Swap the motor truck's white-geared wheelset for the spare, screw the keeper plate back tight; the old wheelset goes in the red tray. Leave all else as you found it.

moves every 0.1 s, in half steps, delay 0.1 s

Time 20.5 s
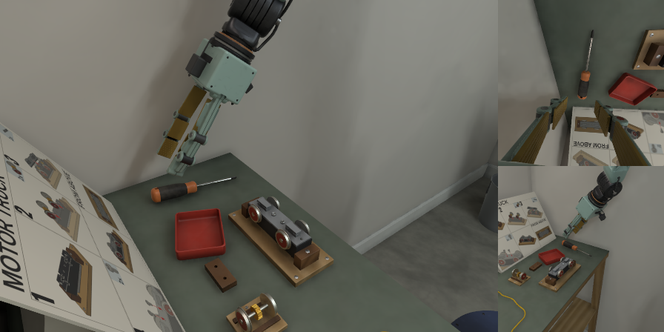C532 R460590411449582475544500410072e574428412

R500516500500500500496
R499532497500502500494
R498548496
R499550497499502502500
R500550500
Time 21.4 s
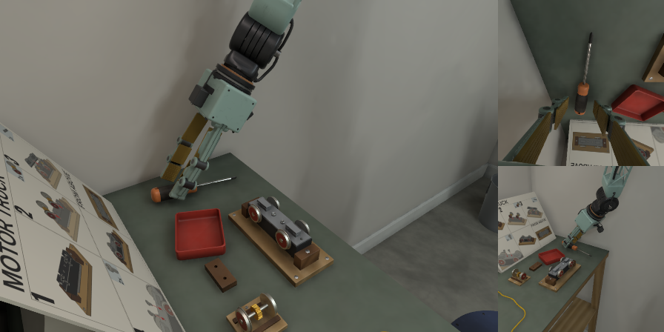C532 R460606410448582475543500410066e567439413

hold
hold
R502498501501500498460
R500500500501500498460
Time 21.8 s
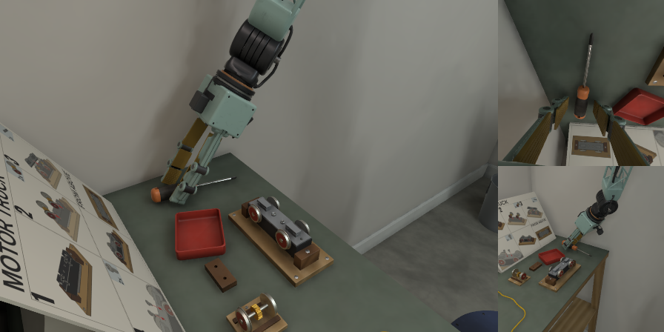C532 R460608410448582475543500410066e566440414

R500500500500500500460
R500500500500500500460
R500500500500500500460
R500500500
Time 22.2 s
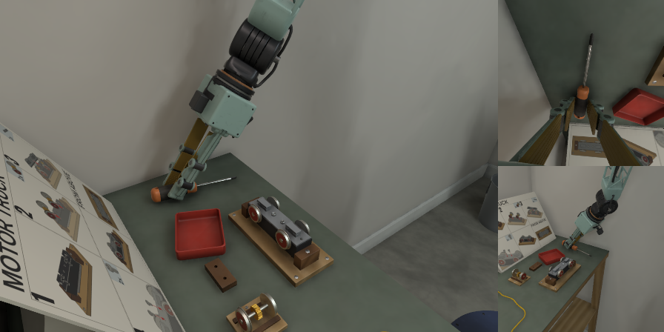C532 R460608410448582475543500410033e566440414

hold
hold
R500482500
R500462500498502499500
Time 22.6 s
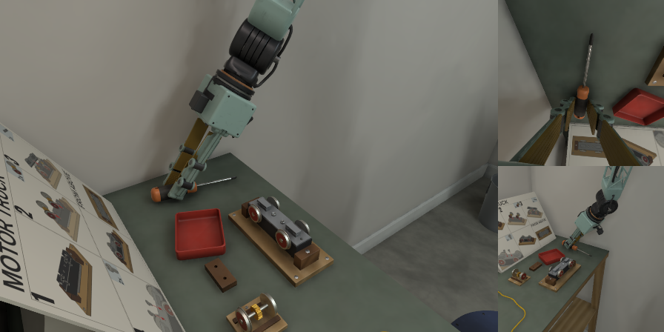C532 R460608410448582475543500410032e566440414

R511442498493508493500
R520436492485516487500
R532450488477524481500
R538472487470530477500
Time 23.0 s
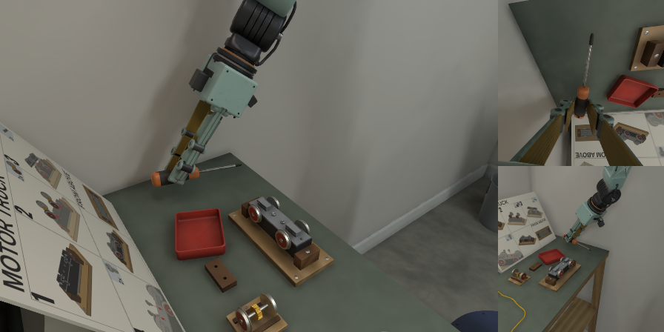C532 R463596409450583474534491407032e571432413

R541486487468534473500
R542486488469534471500
R541486490470534469500
R540490491474536467500
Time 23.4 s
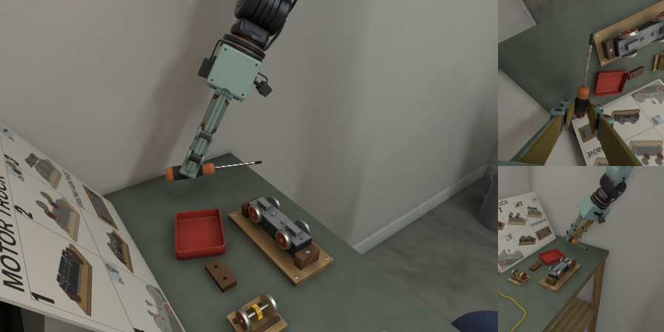C532 R471592406458585467506466406032e575427414

R539490493475536466500
R538488495478536465500
R537492496482536463500
R537494496486538461500
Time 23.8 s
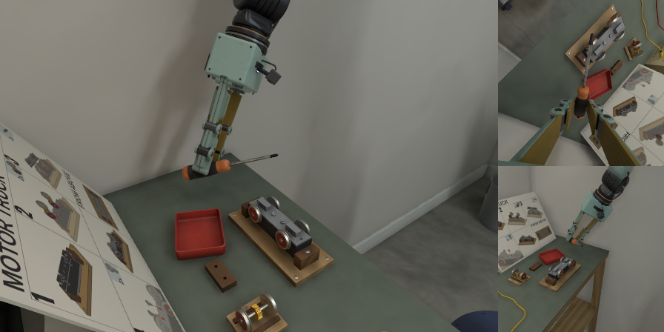C532 R479590405469587462471453416032e577425415

R536494498489538460500
R534494500490538462500
R532496503495540462500
R531498504500540461500
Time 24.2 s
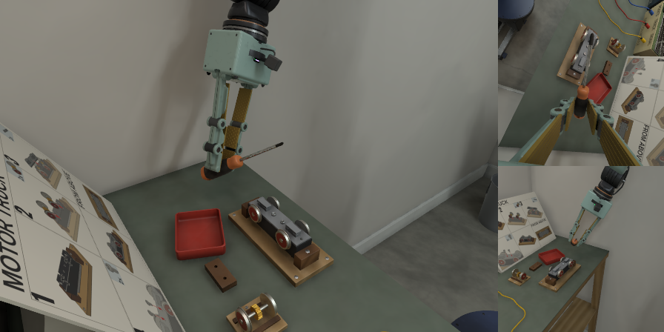C532 R487588405482591462437460434032e577424414

R530498506503540461500
R530502506506542460500
R530502506510544461500
R528502509513544463500
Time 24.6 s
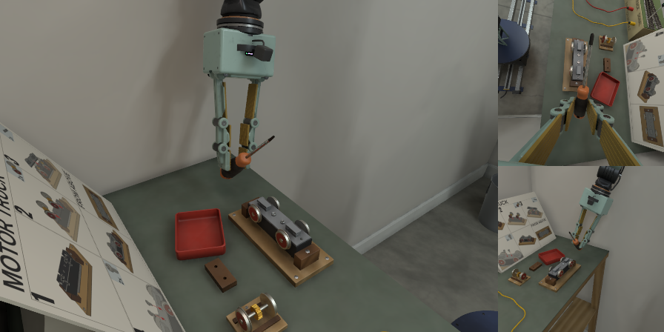C532 R493588406497594467411482457032e576425412

R526504511520544465500
R525506513524544466500
R525508513526546467500
R523508516529546469500
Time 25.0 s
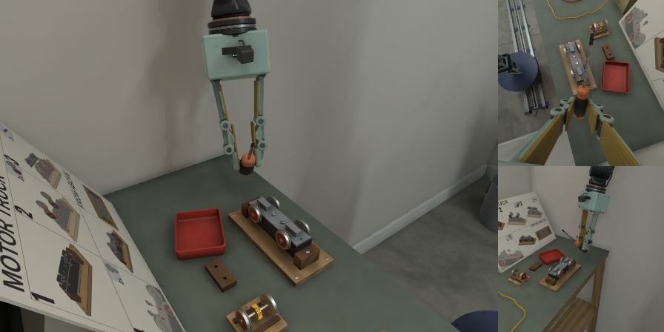C532 R499589409512597479401510489032e574426407

R523510519534546472500
R521512519539546476500
R521512519542546478500
R518514523545546480500
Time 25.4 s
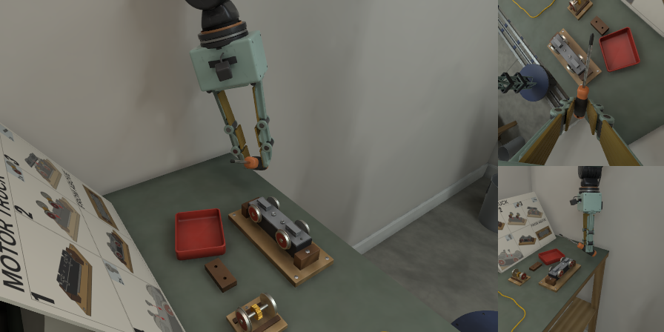C532 R504591413525597495407526528032e570430402

R517516524549546483500
R516516526551544487500
R516516526553542490500
R515520525552538492500
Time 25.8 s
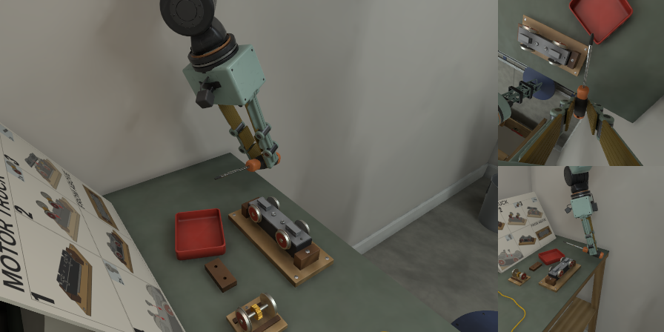C532 R507594418538591516426519565032e564438394

R511526522546534493500
R509530516533524494500
R506534509518510495500
R503526502
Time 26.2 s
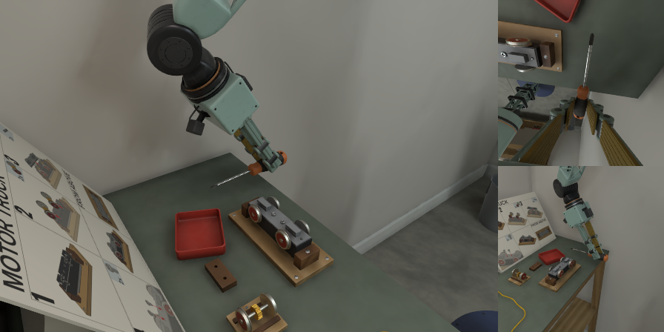C532 R510600423548582532444501583032e556451388

R501512498502500501500
hold
hold
hold
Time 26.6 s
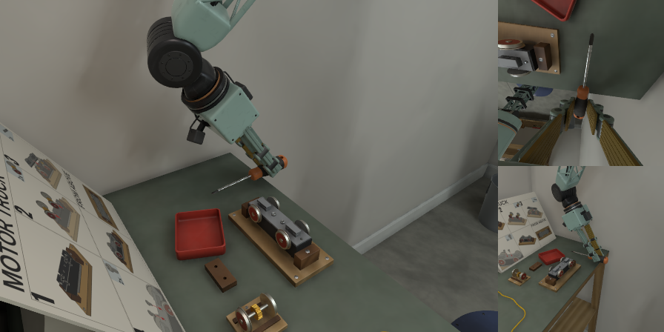C532 R510602422547582533443500582032e556452388

hold
hold
R503510502
R507520505
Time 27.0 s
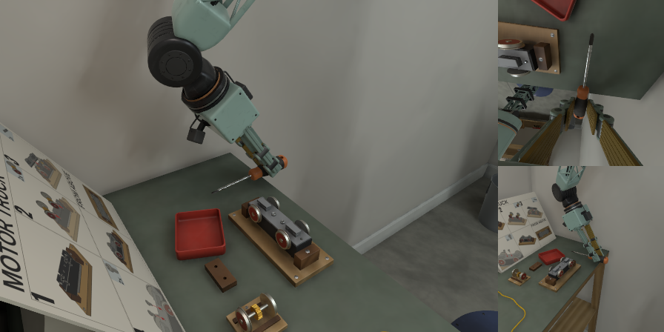C532 R510602422547582532444500583032e556452388

R507524505
R505520503
R503518502
R502514501
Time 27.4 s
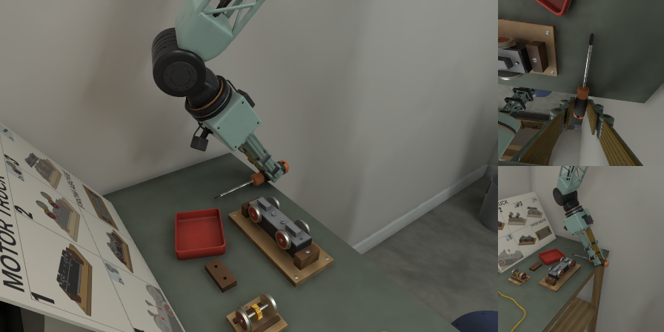C532 R511607423547582532444500583032e555455389

R500508500
hold
hold
R500500500500498500530
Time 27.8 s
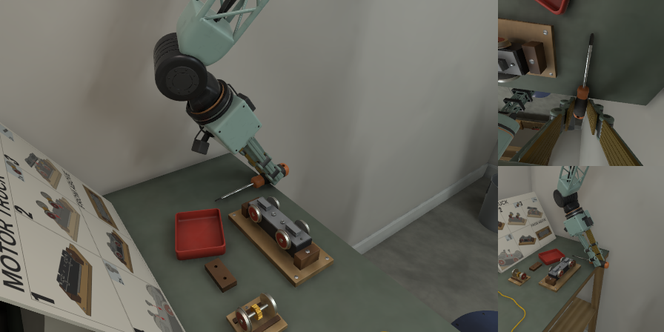C532 R511608423547582532443500582032e554455389

hold
hold
hold
hold
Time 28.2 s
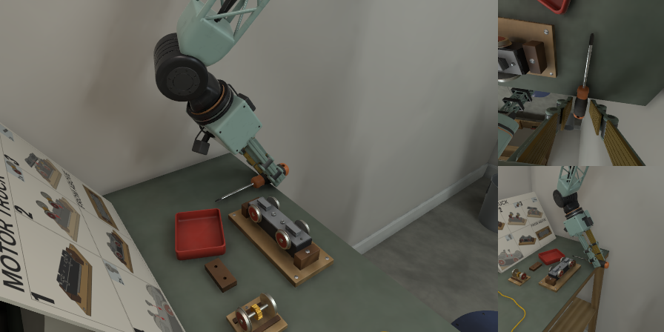C532 R511608423547582533443500582053e554455389

hold
R500498500497500505500
R500496500489500516500
R502492501479500530500
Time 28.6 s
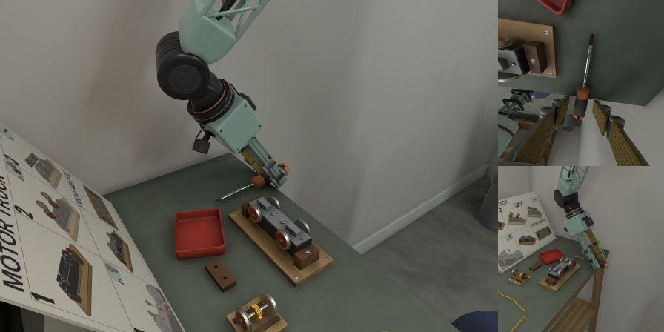C532 R511608423545584532443500582063e555454389

R503490502470500540500
R505490503464500548500
R505490503463500550500
R505492503465500546500
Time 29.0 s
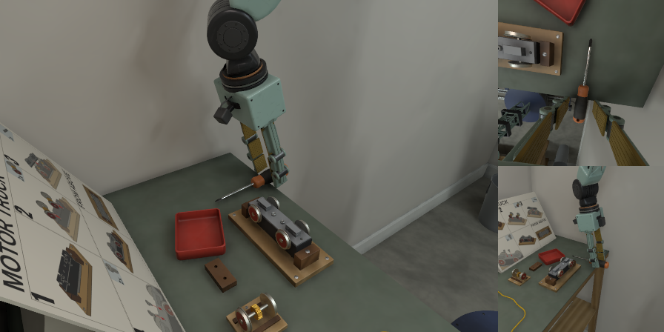C532 R512607424518597514442499581063e566435398

R504496505473500535500
R505496506480502525500
R502498504483502517500
R505500503484500516500
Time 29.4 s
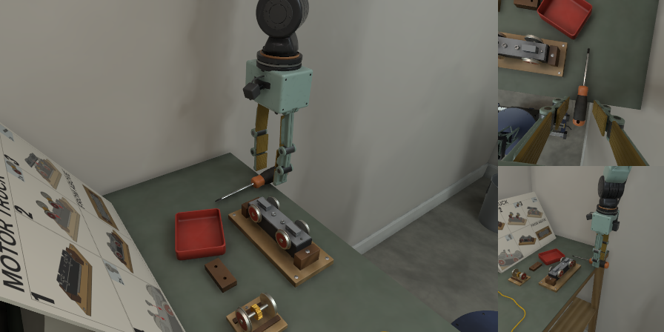C532 R513606424495600498442499582063e577422409

R503500502486500517500
R503498502486500517500
R503498502487500515500
R502500504487500515500
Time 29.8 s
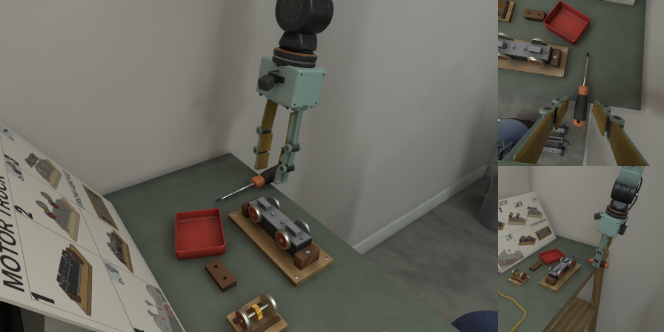C532 R513606425483598488442500582063e581420416

R503500502488500514500
R503498502490500515500
R502500501489500516500
R502500501487500515500
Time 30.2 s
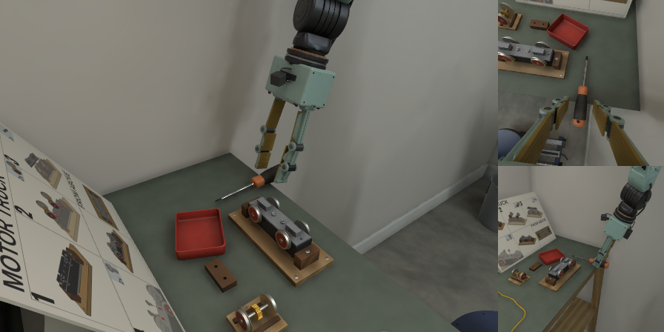C532 R514606425473595482443499582063e584419422

R502500501487500515500
R502500501487498515500
R505498503485498521500
R504500505482500526500
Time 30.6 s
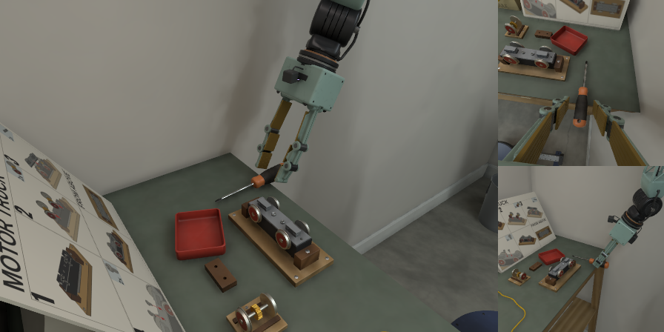C532 R515606425463589473442500582063e586420428

R504500505479500530500
R504500505476500532500
R508504506470500540500
R511508508464498548500
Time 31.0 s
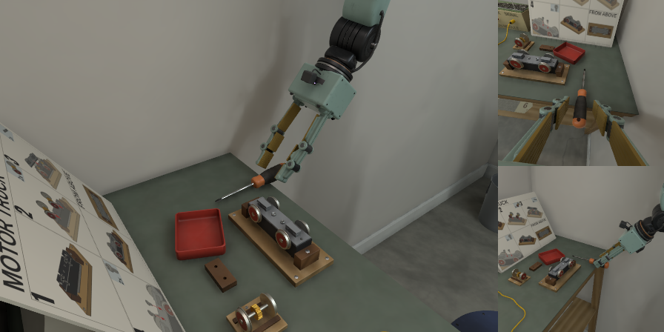C532 R516605426445574462443500582063e587427441

R510512510464498548500
R511510508465500546500
R514510505466500545500
R513514506469498542500
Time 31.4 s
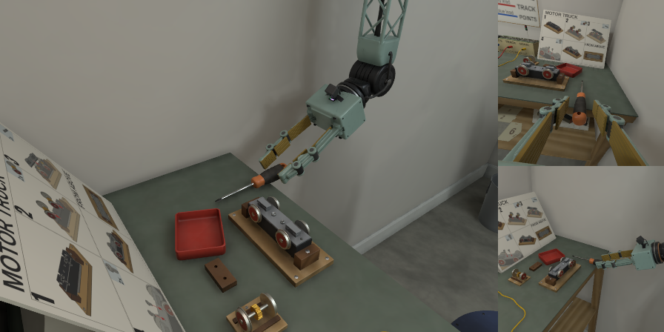C532 R518607428426544449443499582063e587449464

R511516505470498540500
R509516501472498537500
R506518499477500530500
R502514497484500520500
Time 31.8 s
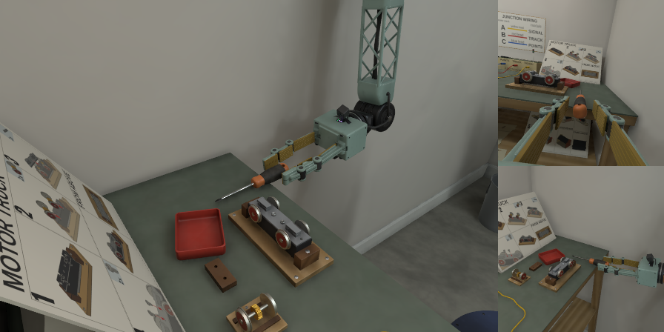C532 R519611430419514443442499582063e585478480

hold
hold
R501500498499500502500
hold
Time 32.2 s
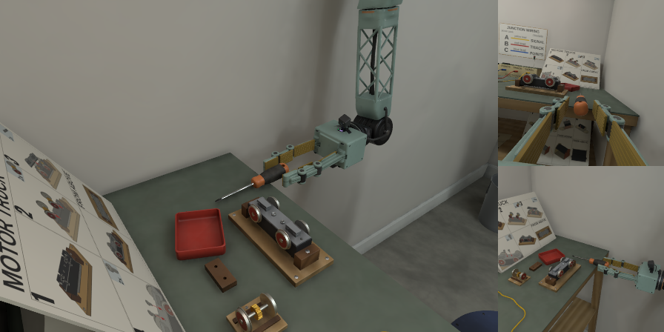C532 R520612429418505443442500582063e584489482

hold
hold
R495500494500500500495
R490500490500498500491
R486500488
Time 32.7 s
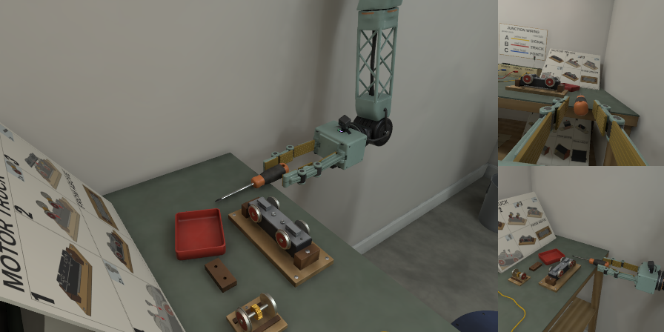C532 R519612429418505443442500582063e584490482

R489498492
R492498494
hold
hold
